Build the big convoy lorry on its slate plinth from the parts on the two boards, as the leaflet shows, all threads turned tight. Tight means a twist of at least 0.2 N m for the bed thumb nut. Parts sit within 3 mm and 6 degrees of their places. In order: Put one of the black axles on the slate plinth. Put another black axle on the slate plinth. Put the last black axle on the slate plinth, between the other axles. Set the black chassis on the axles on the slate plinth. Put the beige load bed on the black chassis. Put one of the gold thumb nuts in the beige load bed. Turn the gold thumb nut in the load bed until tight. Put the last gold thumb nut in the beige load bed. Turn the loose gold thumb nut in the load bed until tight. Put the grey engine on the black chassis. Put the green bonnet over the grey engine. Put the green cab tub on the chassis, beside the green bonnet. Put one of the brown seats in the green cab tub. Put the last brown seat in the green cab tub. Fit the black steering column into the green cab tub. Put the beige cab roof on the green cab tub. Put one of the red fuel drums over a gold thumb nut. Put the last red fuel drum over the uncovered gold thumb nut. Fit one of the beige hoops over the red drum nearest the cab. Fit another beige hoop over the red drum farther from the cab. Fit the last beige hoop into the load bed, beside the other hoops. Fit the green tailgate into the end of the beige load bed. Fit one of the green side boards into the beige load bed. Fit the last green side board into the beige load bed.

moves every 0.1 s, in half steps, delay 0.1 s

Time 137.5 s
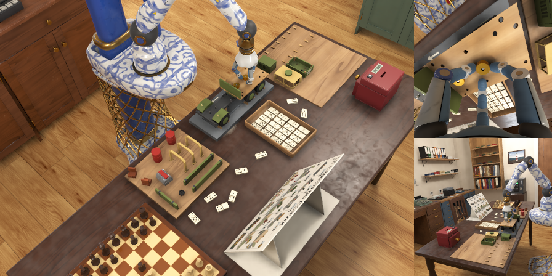C553 R520823567500600500598500480031t500474647i520511647m480509646e466699572

R531500531m501502500
R514502537t500509498
R484500541t500512497
R466498522t500508498
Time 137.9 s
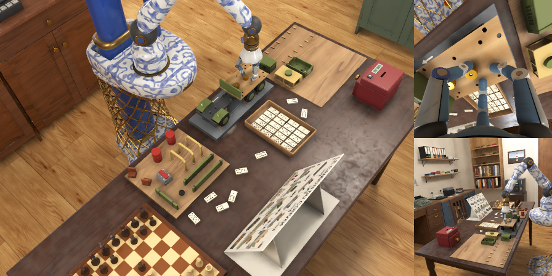C553 R523823574500600500598500480030t500476647i520511647m481511646e467699575

R469498494t500501500
R472502474t500498501
R470502470t500497501
R487500465m494490500
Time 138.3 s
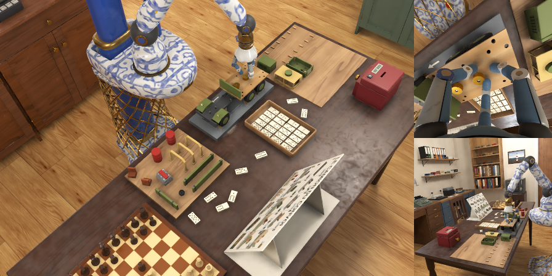C553 R518822574502600500598498480029t500480646i520511647m485520646e464697575

R516500459m496486500
R533500476
R530500504m501499500
R527498524m501502500
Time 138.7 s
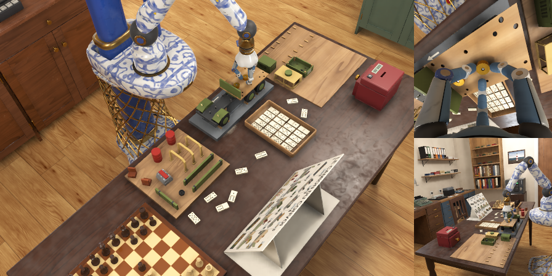C553 R520822567500600500598500480032t500474648i520511647m479509647e466699572

R531500531t500505498
R514500537t500510497
R484500541t500513496
R466498522
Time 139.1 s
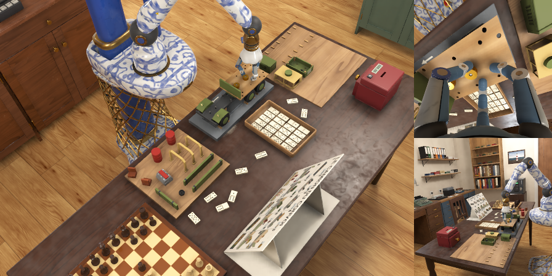C553 R523823574501600500598499480030t500477647i520511647m480511647e467699575

R469498494t500501500
R472500474t500497501
R470500470m499496500
R482500473m497492500
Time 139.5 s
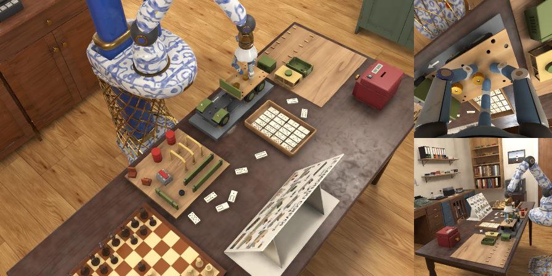C553 R517822573502600500598498480031t500479646i520511647m483521647e464697574

R504500482m499489499
R516500490m501490498
R510500496m500496499
Rm500499500
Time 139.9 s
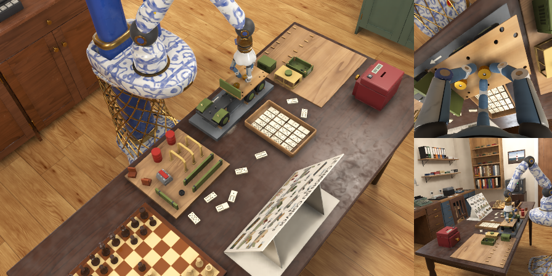C553 R518822569501600500598499480028t500478646i520511647m481511646e464697573

hold
Rm500501501
hold
Rm500501500
hold
Rt500501500i499500500m501500500
R500500500500490500500
R500500500500478500500
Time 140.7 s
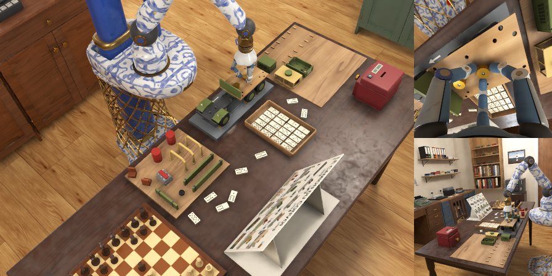C553 R518822569501600500598499480028t500478646i520511647m481511647e465698573

R500500500500466500500
R500502497500456500500
R500502500500458500500
R500502500500468500500i499499500m501499500
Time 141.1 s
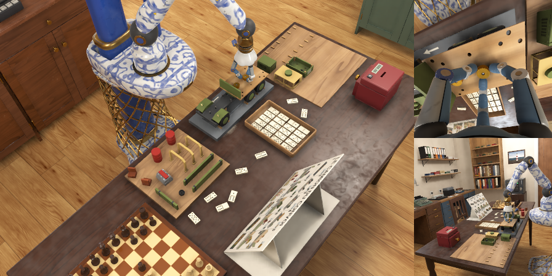C553 R518823569501600500600499507027t500479646i519511647m481511647e465698570

R500500500500482500500t500504500i495497500m505497500
hold
Rt500504500i495497500m505497500
Rt500501499i496498498m503498498
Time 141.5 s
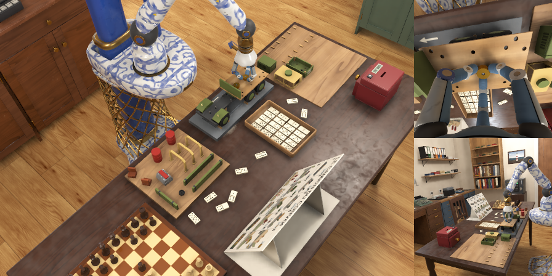C553 R518823569501600500598499518021t500481647i517510648m484509647e464698570

Rt500510495i485492492m514492492
Rt500519490i475486483m524486484
Rt500523487i471483478m528484479
Rt500518491i475486484m524486484
Rt500514493i479489488m520488488
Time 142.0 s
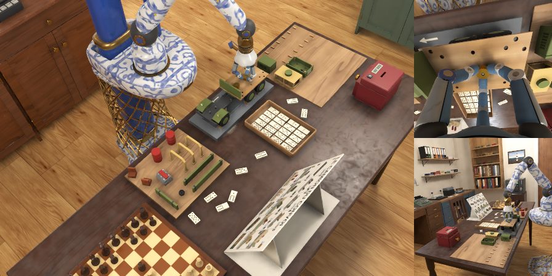C553 R518823569501600500598499518018t500483646i515508646m486508646e465698570

Ri479490488
hold
Rm520488487
hold
R500498500499508501500
R500498500499522501500
R500498500500532500500
R500498500500536500500
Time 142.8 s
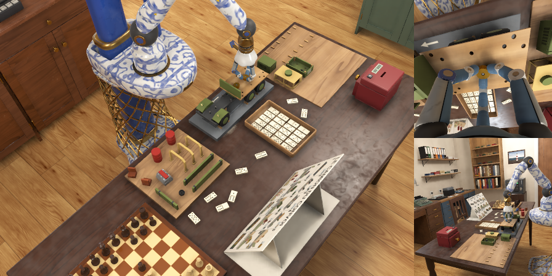C553 R518823569500600500600500504018t500483646i516508646m486509646e465698571

R499498499500536500500
R499498499500536500500
R499498501500536500500i477491487m519487487
R499498501500534500500t500515493m519486487
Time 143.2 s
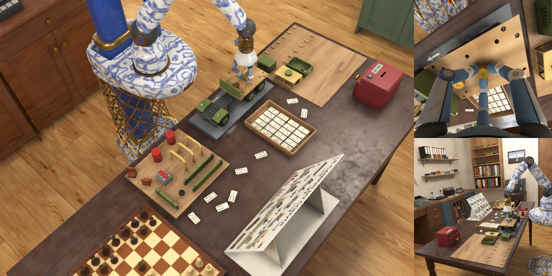C553 R518823569500600500598500478018t500483646i516507647m487509646e465698573

R499498501500534500500t500517491i473490484m522484484
R500498500500536500500t500520489i471489481m524482481
R500498500500536500500t500521488i469488479m526481480
R499498501500534500500m525481480
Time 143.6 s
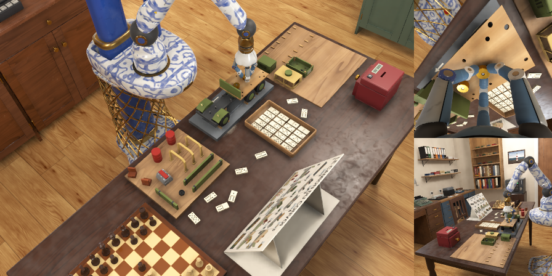C553 R518823569500600500589500454017t500483646i516507646m487510646e466698575

R499498501500524500500
R499498501500512500500m524479480
hold
Ri468489480m522478481
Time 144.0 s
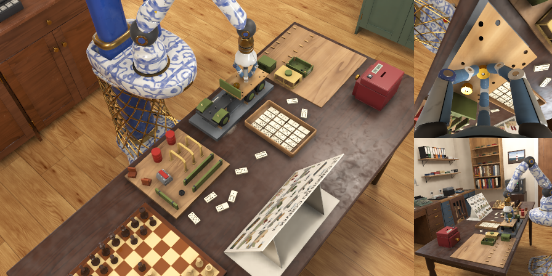C553 R518823569500600500583500445017t500484645i516507646m488511646e466698576

Rt500519490i472488482m523482483
Rt500509496i486495494m510490494
Rt500499500i500500501m500500501
Rt500499500i500501500m499500500
Rt500498499i501501499m499500499
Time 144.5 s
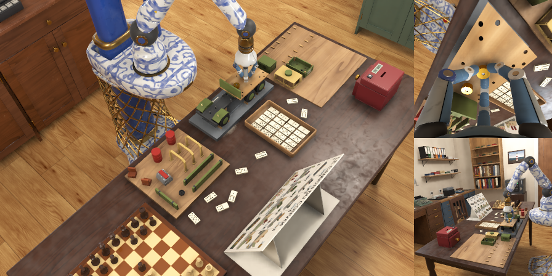C553 R518823569500600500583500445020t500482646i518507647m487512647e465698576

Rt500498500i501501499m499500499
hold
Rt500499500i500501500m500499499
Rt500501500
R500498500500490500500
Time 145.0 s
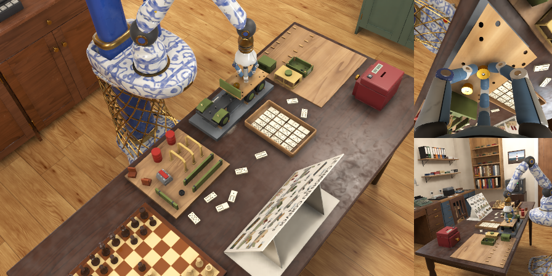C553 R518823570500600500583500445024t500480645i519509647m486513646e465698576

R500498500500476500500
R500498500500456500500
R500500500500438500500
R500500500500430500500
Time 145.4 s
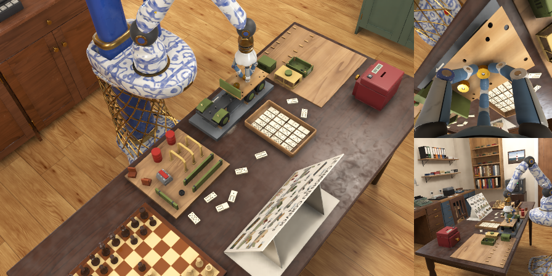C553 R518823569500600500596500472023t500481646i519509647m485512646e465698573

R500500500500428500500
R500500500500440500500m502499500
R500500500500458500500t500498501i498501500m498498500
R500500500500478500500i495499500
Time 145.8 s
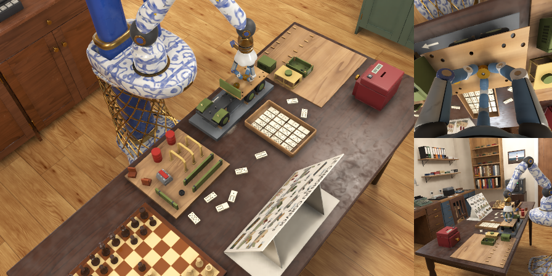C553 R518823569501600500599499514023t500481646i518509647m484512646e465698570

R500500500500492500500m498499500
Ri498499500
Rt500507497i491495495m508495496
Rt500516492i481489487m519488489
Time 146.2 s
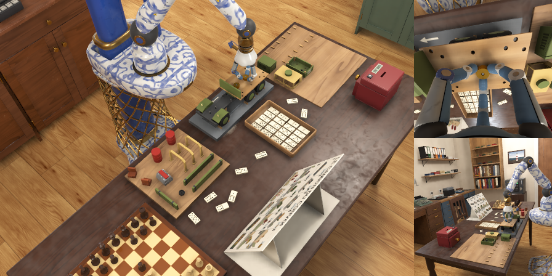C553 R518823570501600500598499518024t500479647i516509647m483511646e465698570

Rt500522488i473485480m526484482
R499498499t500514493i480489487m519489489
Rt500516492i478488486m520487487
Rt500518491i476486484m522485485
Rt500520489i473485480m525484482
Ri473484480
Rt500520489
Rm525483482
R499496499500510500500
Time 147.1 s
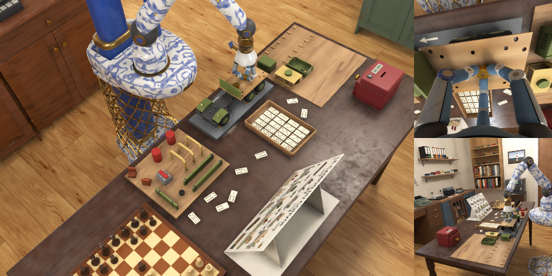C553 R518823569501600500598500518017t500483645i514508645m486510645e465698570

R499496499500524500500
R499496499500534500500
R499496501501536499500
R499496501501536499500i471487480m522481483
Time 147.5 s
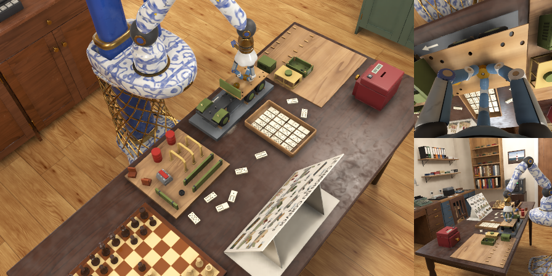C553 R518823569501600500600499498018t500483645i516506646m488511645e465698571

R499496501500536500500
R500496503500536500500
R500496503500536500500i468490480m521480483
R500496503500530500500
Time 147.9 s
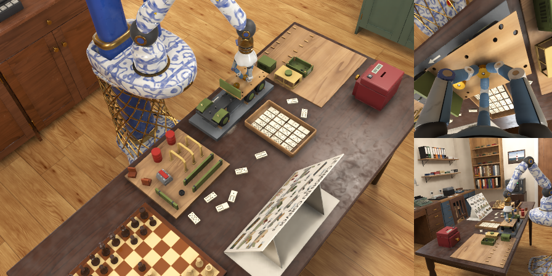C553 R518823569500600500596500473018t500483645i517505646m489511644e465698573

R500496503500522500500
R500496503500516500500i467492479m519479483
R501496501500514500500
R500498500500512500500t501520489i468494480m520477482
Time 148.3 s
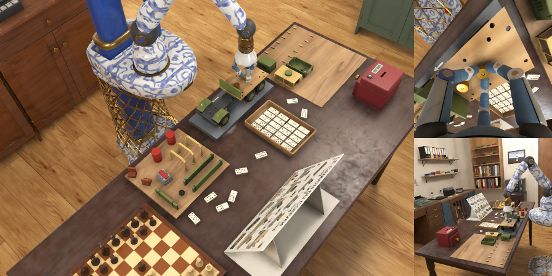C553 R518823570500600500592500461017t500484645i516504645m488512645e465698574

R499498499500512500500
R499496499500520500500t501520489i468495480m520475481
R499496499500528500500
R499498499500524500500t501520489i468497480m519474481
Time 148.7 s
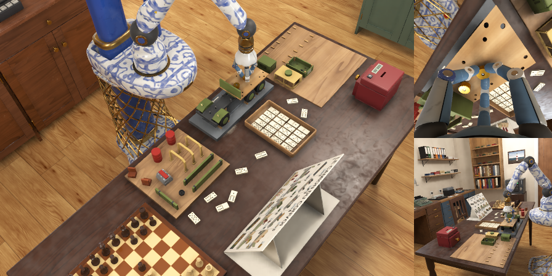C553 R518823570500600500586500449017t500484645i516503645m488512645e465698575

hold
Rt501519489i467499480m519472480
hold
Rt501518490i469497481m520475481
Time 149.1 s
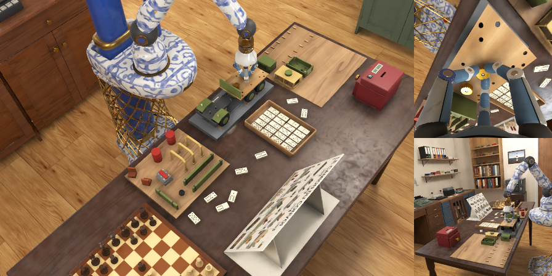C553 R518823570500600500584500445017t500484645i516502645m488513645e466698575

Rt500508496i486497493m510490494
Rt500499500i500500501m500500501
Ri501501500m499500500
Rt500499500m498500500
R500498500
hold
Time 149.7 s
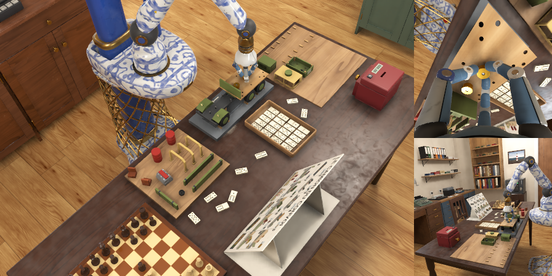C553 R518823569500600500583500445022t500482645i519503646m487514645e465698575

R500498500500490500500i498501499
R500500500500476500500i498501499
R499500499500456500500
R499500499500438500500t500501499i498501499e497498492
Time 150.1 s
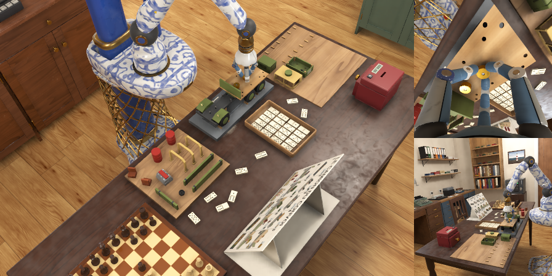C553 R518823570500600500592500460022t500482645i518504645m486514645e465698574

R499498499501430499500i498500499
R500498500500430500500
R499500499500442500500i497498499m501499499
R499500499500458500500t500497501i498503500m497496501
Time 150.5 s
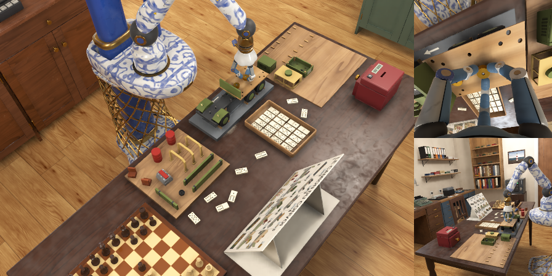C553 R518823569500600500600500507022t500482645i518507646m486514645e465698571

R499500499500476500500t500496502i500504501m499494501
Rt500502500i492499498m504493498
Rt500513494i481491490m517489490
Rt500522488i471485480m526484481
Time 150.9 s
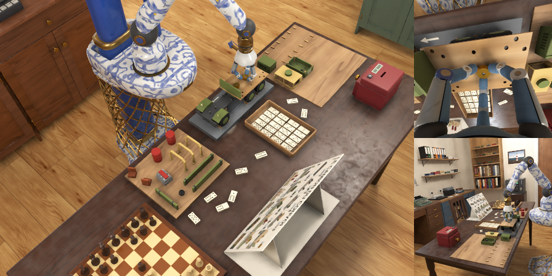C553 R518823569501600500598499518020t500483645i517508646m485509646e465698570

Rt500519489i471485479m526484480
Rt500518490i472485480m525484481
Ri472486481
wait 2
R500498500500514500500
R500498500500530500500
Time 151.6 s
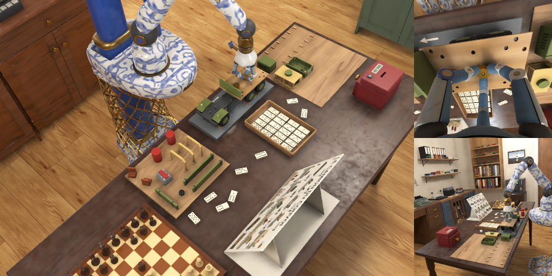C553 R518823569501600500599499517018t500484644i516508645m486509645e465698571

R500498500500536500500
R500498500499536499500t500515492i475488484m521485485
R499496501499536499500t500518490i471488481m522482483
R499496501500536500500
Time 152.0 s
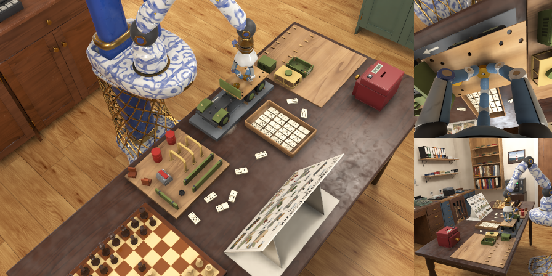C553 R518823569501600500600499495018t500484644i517506645m488511644e465698572

R500498503500536500500i469490481m520480483
R500498503500534500500i469492481m519478483
R500496503500526500500
R501496501501518499500i467494480m518477483
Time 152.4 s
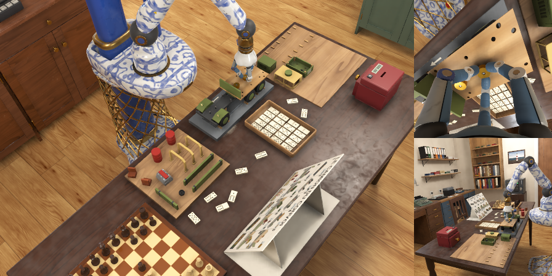C553 R517823569500600500595500469018t500484644i518504645m490513644e465698574

R501498501501514499500
R500498503499514499500m517476483
R500500500500500500500i466495480
hold
